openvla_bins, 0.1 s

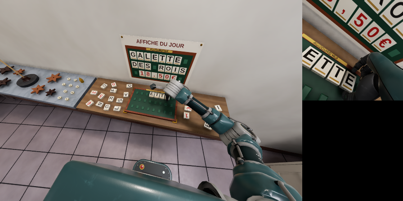R 112 -30 688, 1 57 82, 21 -81 55, 31, tips 15 15 125, 15 79 126, 7 44 66, -10 42 58, -21 41 53. Base. Camera 1465, 0 -57 -82

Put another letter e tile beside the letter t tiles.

129 122 128 133 128 127 88 128 128 128 128 127 128 128 128 129 128 128 129 128 128 128 128 128 128
